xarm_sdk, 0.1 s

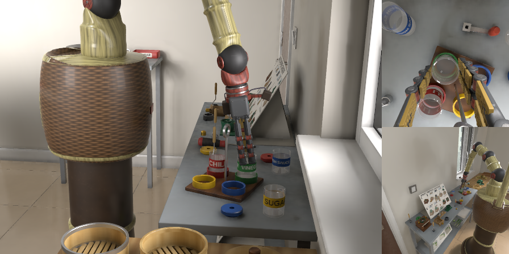R 532 -388 93, 17 0 -98, -1 -100 0, 52. Camera 472 -1832 603, -7 96 -29, 100 7 1
arm.set_servo_cartesian([532.4, -387.6, 92.9, 179.8, -10.0, -0.5])
arm.set_gripper_position(336)

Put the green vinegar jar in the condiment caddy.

arm.set_servo_cartesian([532.3, -386.7, 88.0, 179.8, -10.0, -0.6])
arm.set_gripper_position(274)
